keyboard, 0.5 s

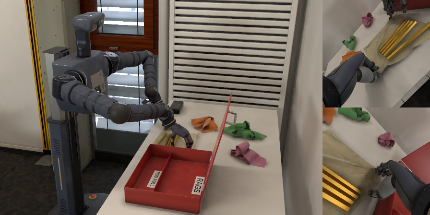R 102 902 1695, -4 100 -2, 99 3 -12, 58, tips 15 10 125, 21 84 125, 4 83 125, -12 84 122, -27 84 110. L 31 925 1973, 2 100 -2, -87 3 49, 0, tips 15 -40 125, 21 -51 126, 4 -49 125, -13 -47 121, -27 -49 109. Base. Camera 1747, 0 38 93, 100 0 0

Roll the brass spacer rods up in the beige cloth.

R> a46 r7 w2 k2 j6 z2 little 0 2 0
